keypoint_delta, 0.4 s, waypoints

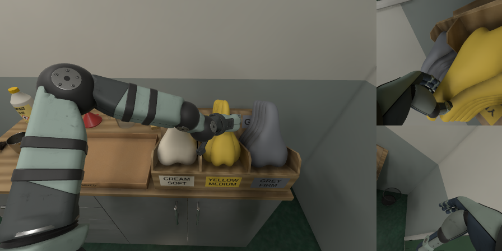R 531 206 116, 1 100 0, 74 -1 67, 81, tips 13 -10 103, 18 89 104, 3 90 105, -11 90 102. L 134 396 473, 1 49 87, -100 -3 2, 31, tips 13 -18 104, 17 -62 105, 4 -61 105, -10 -60 101. Base. Head 23 41. Camera 1547, 0 66 75, 100 0 0

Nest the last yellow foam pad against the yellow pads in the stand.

R500500500 L500500500471499501529500500t500516500i500485500m500485500r500483501 B500500500
